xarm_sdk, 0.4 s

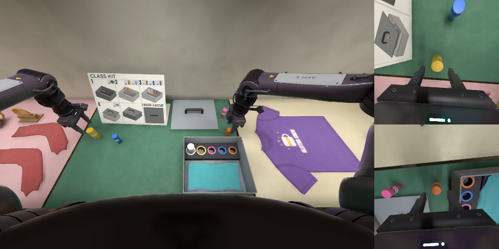R 503 -235 104, 0 0 -100, -100 0 0, 52. L 499 540 109, 0 0 -100, -100 0 0, 59. Base. Head 0 55. Camera 129 1 661, 57 0 -82, 0 -100 0
right.set_servo_cartesian([502.7, -235.0, 103.8, 179.9, 0.1, -90.1])
right.set_gripper_position(405)
left.set_servo_cartesian([499.0, 540.2, 109.5, 179.9, 0.1, -90.0])
left.set_gripper_position(455)
base.move(0.0, 0.0, 0.0)
head.move(-0.1, 54.9)

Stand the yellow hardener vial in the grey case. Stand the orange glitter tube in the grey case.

right.set_servo_cartesian([503.2, -235.6, 97.3, 179.9, 0.2, -90.1])
left.set_servo_cartesian([497.3, 540.1, 103.9, 179.9, 0.1, -89.9])
